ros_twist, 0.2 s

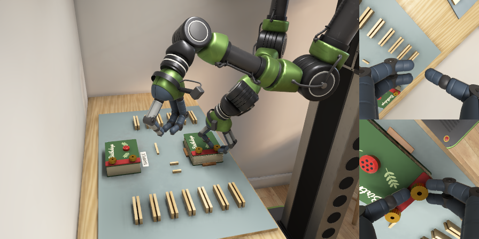R 389 30 880, -1 0 -100, -73 68 1, 22, tips 0 -21 129, 12 18 131, -12 17 130. L 617 267 1112, 12 18 -98, 75 63 21, 16, tips 0 17 129, 12 -16 131, -12 -16 131. Base. Camera 726 867 1484, -21 -85 -48, -97 23 1

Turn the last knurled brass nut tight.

right_twist: {linear: {x: 0.001, y: -0.001, z: 0.001}, angular: {x: 0.01, y: 0.01, z: 2.15}}
right_gripper: {position: 0.022}
right_thumb: {thumb_x: 0.000, thumb_y: 0.006, thumb_z: 0.000}
right_index: {index_x: 0.000, index_y: 0.008, index_z: 0.000}
right_middle: {middle_x: 0.000, middle_y: 0.012, middle_z: 0.002}
left_twist: {linear: {x: 0.000, y: 0.000, z: 0.000}, angular: {x: 0.00, y: 0.00, z: 0.00}}
left_gripper: {position: 0.015}
left_thumb: {thumb_x: 0.000, thumb_y: 0.000, thumb_z: 0.000}
left_index: {index_x: 0.000, index_y: 0.000, index_z: 0.000}
left_middle: {middle_x: 0.000, middle_y: 0.000, middle_z: 0.000}
cmd_vel: {linear: {x: 0.000, y: 0.000}, angular: {z: 0.00}}
